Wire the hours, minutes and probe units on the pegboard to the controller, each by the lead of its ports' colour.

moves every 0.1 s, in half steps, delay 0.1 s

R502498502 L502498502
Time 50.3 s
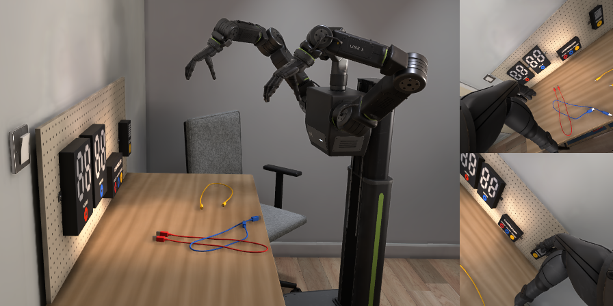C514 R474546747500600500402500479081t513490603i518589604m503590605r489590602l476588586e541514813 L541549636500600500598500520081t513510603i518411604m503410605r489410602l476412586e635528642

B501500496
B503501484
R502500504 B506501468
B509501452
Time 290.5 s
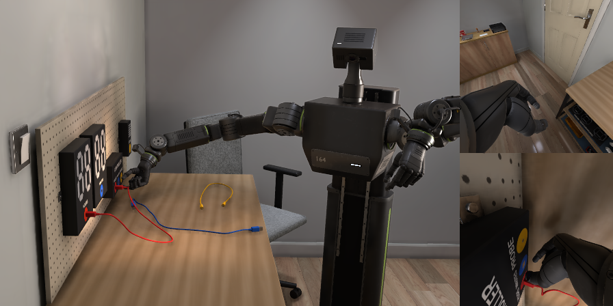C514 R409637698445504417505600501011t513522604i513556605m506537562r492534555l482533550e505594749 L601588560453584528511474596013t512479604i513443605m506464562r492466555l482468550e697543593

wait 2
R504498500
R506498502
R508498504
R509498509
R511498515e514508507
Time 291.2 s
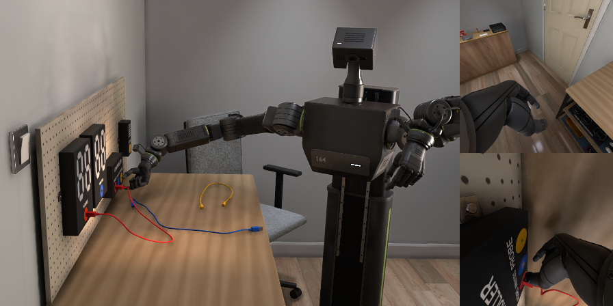C514 R410637699445504417505600501013t513521604i513557605m506537562r492534555l482533550e505594749 L601588560453584528511474596013t512479604i513443605m506464562r492466555l482468550e697543593

R515496521e519508511
R516496525502500500500e517510511
R520494525506494500500e515498513
R523492519512486501500
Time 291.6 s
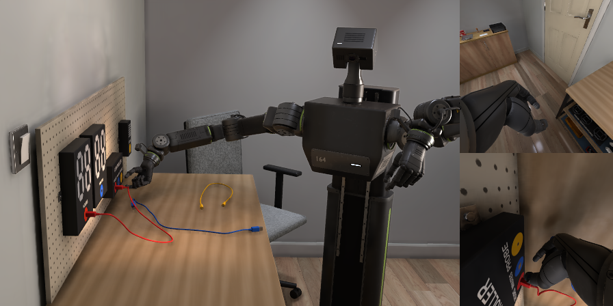C514 R411637701445504417505600501013t513521604i513557605m506537562r492534555l482533550e508596751 L601588560453584528511474596013t512479604i513443605m506464562r492466555l482468550e697543593

R519492515520476503500
R515494511528468504500
R512494507532464506500
R510494505532464508500
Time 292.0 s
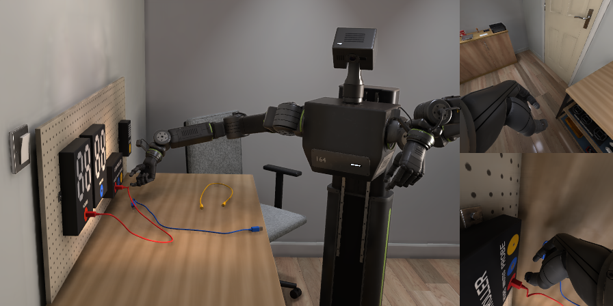C514 R415636705455513412503599513013t513521604i513557605m506537562r492534555l482533550e508593752 L601588560453584528511474596013t512479604i513443605m506464562r492466555l482468550e697543593

R508496504531464510500
R506498504529464510500
R504498502529464512500
R504498500529464514500
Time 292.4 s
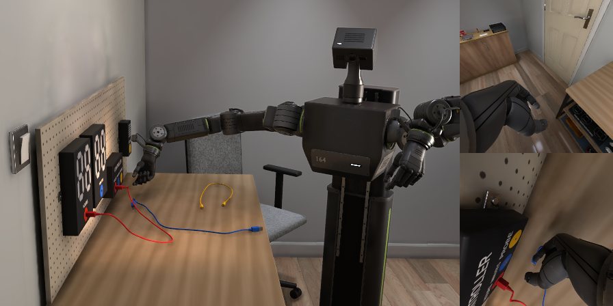C514 R417636706474528408493595531013t513521604i513557605m506537562r492534555l482533550e504589750 L601588560453584528511474596013t512479604i513443605m506464562r492466555l482468550e697543593

R504498500529464516500
R504498500529466516500
R504500500527466518500
R504500498525464520500
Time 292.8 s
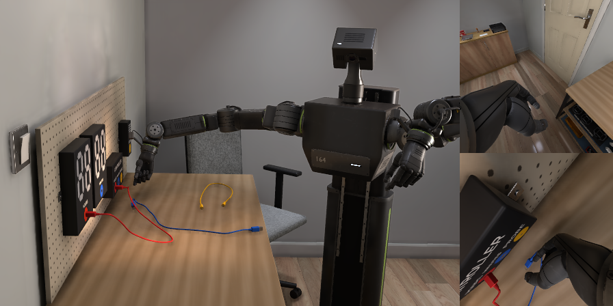C514 R418637706491543410477587544013t513521604i513557605m506537562r492534555l482533550e502586749 L601588560453584528511474596013t512479604i513443605m506464562r492466555l482468550e697543593

R504502498525464522500
R504502498525464524500
R504502498523466523500
R504502498520466525500e506506504
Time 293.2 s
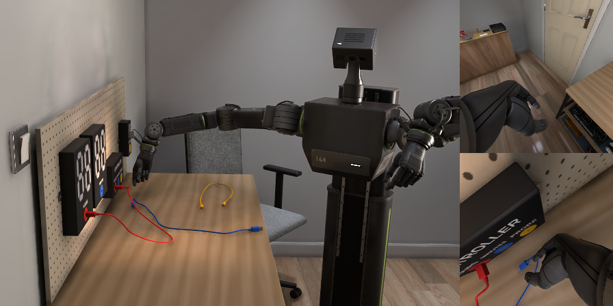C514 R419637706503556417457576549013t513521604i513557605m506537562r492534555l482533550e501584748 L601588560453584528511474596013t512479604i513443605m506464562r492466555l482468550e697543593

R502502498518466527500
R502502498518464527500
R502504498518464529500
R504504498516466529500
